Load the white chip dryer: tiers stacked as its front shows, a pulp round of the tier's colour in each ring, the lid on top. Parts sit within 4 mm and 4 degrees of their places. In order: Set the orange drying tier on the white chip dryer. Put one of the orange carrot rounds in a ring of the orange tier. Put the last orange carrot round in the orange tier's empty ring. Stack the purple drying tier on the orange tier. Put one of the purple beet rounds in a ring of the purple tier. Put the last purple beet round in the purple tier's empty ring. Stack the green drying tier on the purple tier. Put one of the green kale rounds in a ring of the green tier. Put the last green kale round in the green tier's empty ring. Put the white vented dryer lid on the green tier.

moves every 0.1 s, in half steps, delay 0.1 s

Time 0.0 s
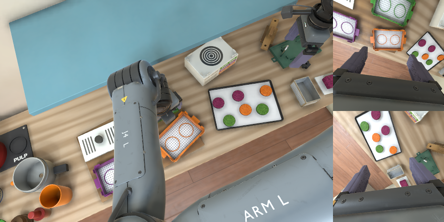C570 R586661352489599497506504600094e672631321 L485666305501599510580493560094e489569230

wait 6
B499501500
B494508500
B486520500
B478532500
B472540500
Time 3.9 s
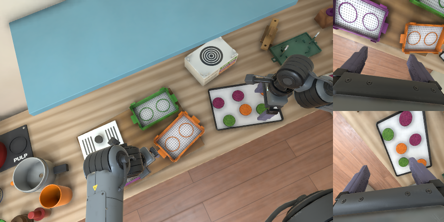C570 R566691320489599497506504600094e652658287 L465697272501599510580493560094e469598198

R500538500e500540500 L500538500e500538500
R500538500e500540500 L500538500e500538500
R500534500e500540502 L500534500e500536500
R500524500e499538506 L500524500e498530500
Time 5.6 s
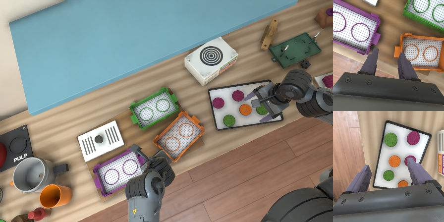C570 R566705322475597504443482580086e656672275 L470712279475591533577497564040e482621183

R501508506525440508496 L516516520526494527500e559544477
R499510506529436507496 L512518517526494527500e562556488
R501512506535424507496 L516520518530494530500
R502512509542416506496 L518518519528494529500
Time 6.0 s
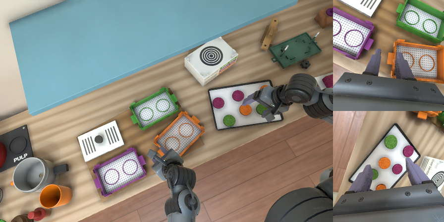C570 R566707323466594509414465538078e659671269 L474716284457576548574499567036e496632178

R500514508546414505496 L513514513522494522500
R500514508549414502496e559500553 L508508510513498513500
R498512508551418500496e574498594
R500512508554418497496e580486618 L501500504501500502500
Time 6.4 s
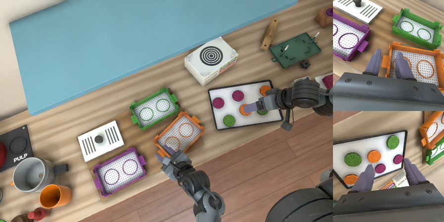C570 R566710324456588515414463466070e668671272 L477719286444560557572500570036e508643179

R500514508555420495497e572474627 L500500502
R501514506557422493500e557464623
R502514507558424491500
R502514507561424488500
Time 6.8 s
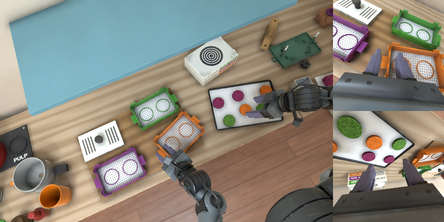C570 R566713326448582522453493412065e684666299 L477720287443559558572500570036e509644179

R502514507563426486500
R502514507563428484500
R501514506566428483500
R501514506566430481500
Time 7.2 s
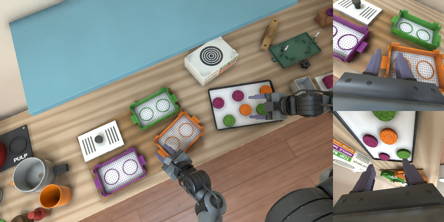C570 R567716328442576528509540409065e688658317 L477719287443559558572500570036e509644179

R502514507569434478500
R502512507570434476500
R501514506570436474500
R501514506571438470500
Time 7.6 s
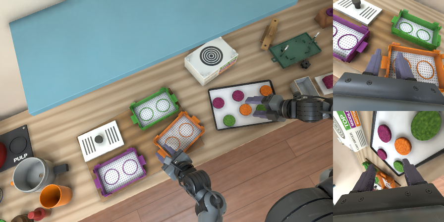C570 R567719329438570535556571457065e686654326 L477720287443559558572500570036e509644179

R501514504572440468500
R501512506572440468500
R502512507572442466500e464492528
R502512507572446464500
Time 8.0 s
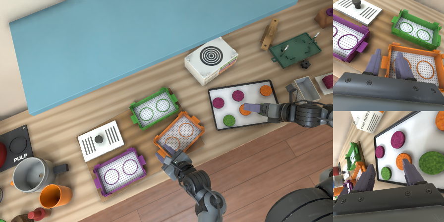C570 R567722331435564542576559527065e680652332 L477720287443559558572500570036e509644179

R501512506569450463500
R501512504557458467500
R503508503541470475500
R501504502524482485500
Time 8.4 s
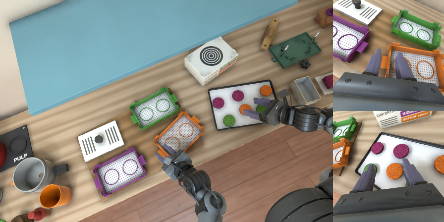C570 R568725332435559548566513574065e672651336 L477719287443559558572500570036e509644179

R501502502512492495500
hold
hold
hold
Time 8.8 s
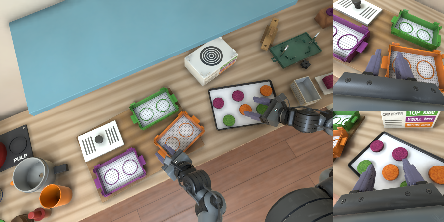C570 R568725332435557549560499580065e670651337 L477720287443559558572500570036e509644179

L495514505
L489530510
R500500500 L489536510502498499500
L494538507
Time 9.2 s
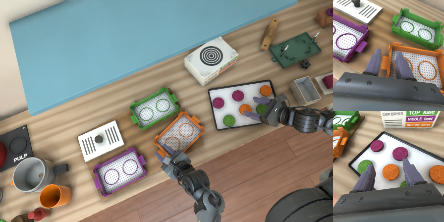C570 R568725332435557549560500580065e670651337 L476723288443559558572500570036e509646181

L497534503500500500500
L500528500498500500478
L500516500
L500508500500500500500
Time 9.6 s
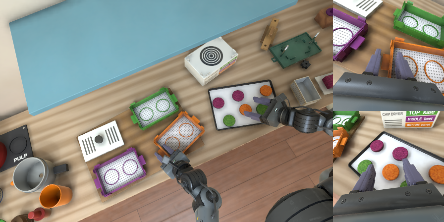C570 R568725332435557549560500580065e670651337 L475730289443559558571500570036e511649184

hold
hold
hold
hold
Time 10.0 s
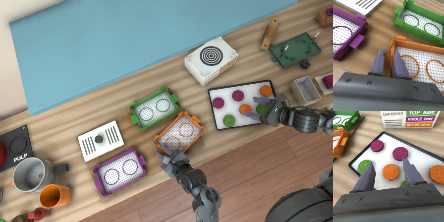C570 R568725332435557549560500580065e670651337 L475731289443559558571500570023e511650185

hold
L500484500
L502468507
L509458529500502500500
L518454554
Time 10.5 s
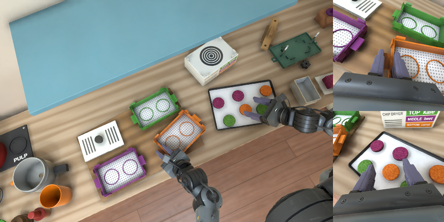C570 R568725332435557549560500580065e670651337 L476727290443559557571500570023e511649184

L527456574502504500500
L535460587
L536460589502504499500
L536460591502506499500
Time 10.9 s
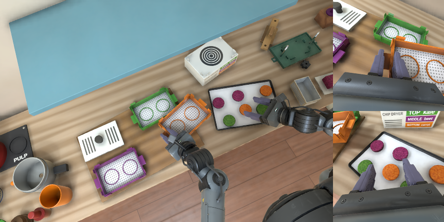C570 R568725332435557549560500580065e670651337 L482717307444559559573500568023e512654191

L534462589
L534466590500504498500
L537476593500506498500e494528585
L537484595502506499500e467514595
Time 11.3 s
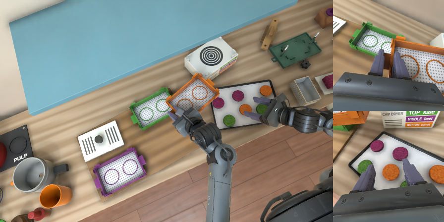C570 R568725332435557549560500580065e670651337 L490710327447559561575500566023e516663206

L537492595502506500500e459506601
L537498595e469502604
L537500593500504498500e482500601
L539498596500506498500e498498594
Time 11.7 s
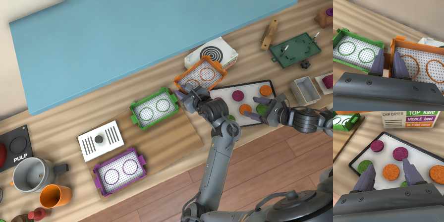C570 R568725332435557549560500580065e670651337 L498708348449558563578500563023e509666228

L537498595500506498500e515500590
L537498593500504498500e513494590
L537498587500504498500e517492582
L532496580500506500500
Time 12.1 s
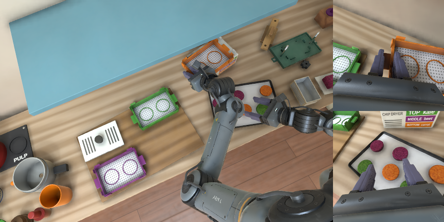C570 R568725332435557549560500580065e670651337 L506708369451558565580500561023e510665249

L527500560
L517500539
L506498518
L501498504
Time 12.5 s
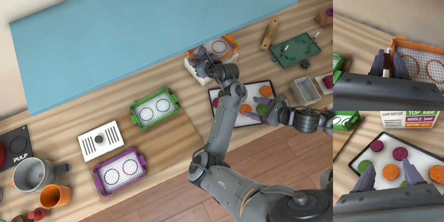C570 R568725332435557549560500580065e670651337 L511708381452559566581500559023e516663261

hold
hold
hold
hold
R493512504 L500510498
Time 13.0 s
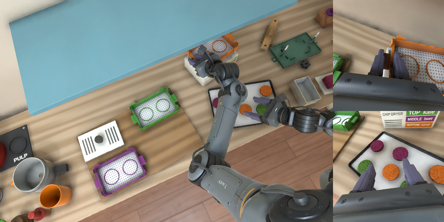C570 R568725332435557549560500580065e670651337 L511708381453559566581500559023e516663262

R488524507500500500496 L501522496
R488534507 L501524496
R490536506 L500522498
R495532505498500500500 L500518500
